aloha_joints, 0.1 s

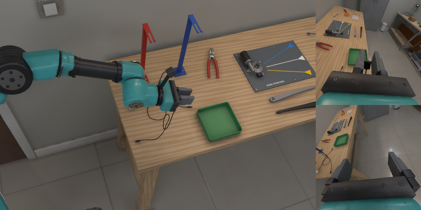R joints 2 6 141 27 -44 153, 486 -373 212, 90 -23 -37, -29 -95 -14, 94. L joints -18 50 71 147 10 16, 833 -107 286, 85 -48 -22, -47 -88 8, 21. Camera 292 -488 1267, 38 36 -85, 78 -62 8
[-0.309, 0.873, 1.235, 2.572, 0.181, 0.272, 0.22, 0.028, 0.102, 2.461, 0.469, -0.766, 2.676, 1.00]

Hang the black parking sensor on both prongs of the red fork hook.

[-0.292, 0.813, 1.308, 2.616, 0.355, 0.213, 0.00, 0.028, 0.103, 2.460, 0.470, -0.766, 2.675, 1.00]
